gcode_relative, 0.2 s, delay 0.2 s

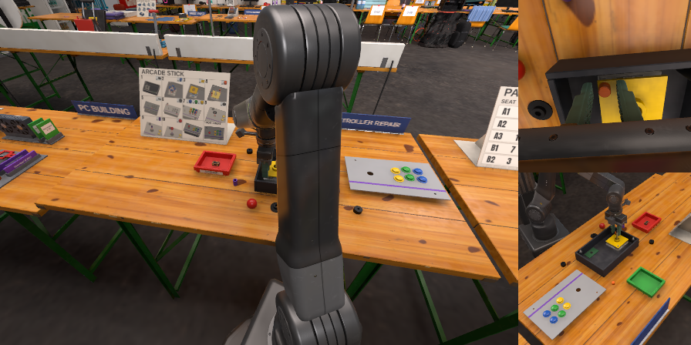R 440 277 54, 0 0 -100, 96 28 0, 28. Base. Camera -94 39 568, 67 33 -67, 45 -90 0

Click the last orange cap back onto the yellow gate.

G91 G1 X-0.1 Y0.4 Z5.0 A0.0 B0.0 C0.0 S26.8
